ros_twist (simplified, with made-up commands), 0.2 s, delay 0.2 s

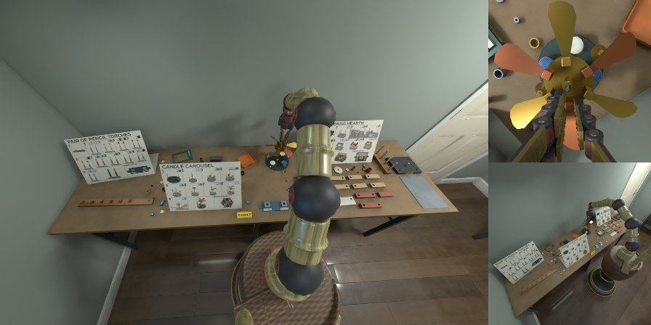R 663 -352 190, -1 -3 -100, 79 61 -3, 11. Base. Camera 50 160 938, 57 -22 -79, -36 -93 0

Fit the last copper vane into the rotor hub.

twist: {linear: {x: -0.001, y: 0.002, z: 0.002}, angular: {x: 0.02, y: 0.00, z: 0.01}}
gripper: {position: 0.026}
cmd_vel: {linear: {x: 0.000, y: 0.000}, angular: {z: 0.00}}
